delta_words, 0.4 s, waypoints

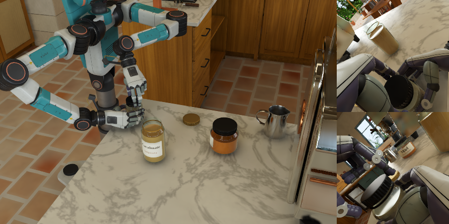R -171 856 1240, 62 16 77, 78 0 -62, 63, tips 15 7 123, 22 86 123, 4 85 123, -13 86 120, -27 83 106. L -173 807 1242, 0 100 0, -43 0 90, 72, tips 15 -4 122, 23 -91 123, 7 -91 123, -8 -31 79, -18 -32 70. Camera 909, -2 58 82, 100 4 0

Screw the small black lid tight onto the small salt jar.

R right 0 tipaway 0 close 15t499536490i500477499m500488498r501495500l500499501 L down 1 away 1 close 8t500495500i500506501m500506500r500500499l500500500
